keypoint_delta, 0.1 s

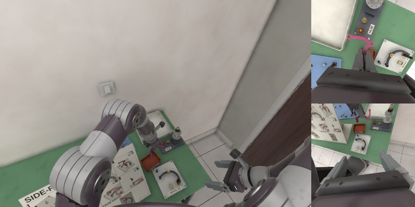R 236 633 239, -55 75 36, 62 8 78, 94. L -4 769 448, 16 97 19, 59 6 -81, 10. Base. Camera 889, 0 70 72, 100 0 0

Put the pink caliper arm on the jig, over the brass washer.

R500500500500500500500500500 L519503475495497517501499497 B500500500
